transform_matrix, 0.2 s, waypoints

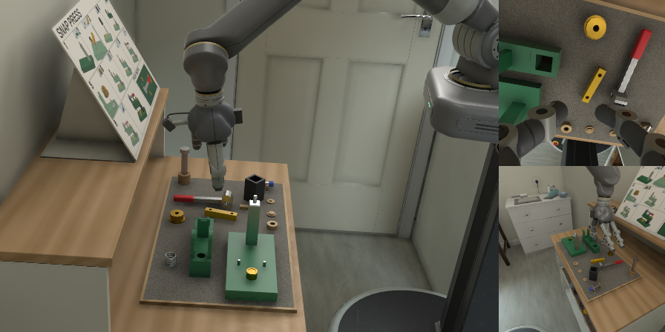R 615 284 898, -11 -7 -99, 33 -94 3, 30, tips 0 -28 176, 30 125 157, 0 25 178, -30 124 157. Camera 389 1464 1546, 11 -88 -46, -98 -17 7
matrix: 0.938 0.329 -0.108 0.615 0.323 -0.944 -0.069 0.284 -0.124 0.030 -0.992 0.898; gripper: 0.030; thumb: 0.000 -0.028 0.176; index: 0.030 0.125 0.157; middle: 0.000 0.025 0.178; ring: -0.030 0.124 0.157

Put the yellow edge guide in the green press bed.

matrix: 0.981 0.184 -0.063 0.626 0.182 -0.983 -0.040 0.267 -0.069 0.027 -0.997 0.887; gripper: 0.031; middle: 0.000 0.026 0.178; ring: -0.030 0.124 0.158
